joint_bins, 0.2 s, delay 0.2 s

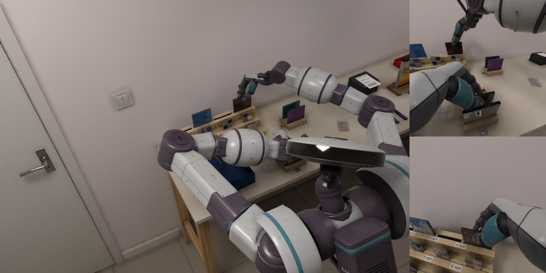R joints 108 40 -72 75 78 -48 45, 977 -158 192, 7 53 -85, 100 -4 6, 6, tips 22 46 153, 30 73 155, 6 73 154. L joints 129 18 -113 120 31 -59 138, 629 -213 109, 8 -54 -84, -100 0 -9, 5, tips 22 -45 154, 30 -70 155, 6 -71 155. Torso joints 420. Base. Camera -408 534 1361, 70 -23 -67, -41 -91 -11

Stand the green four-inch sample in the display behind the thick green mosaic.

132 129 131 130 132 121 127 30 128 127 128 128 127 128 128 128 128 128 128 128 128 128 128 128 0 127 131 129 128 127 128 127 128 128 128 128 128 128
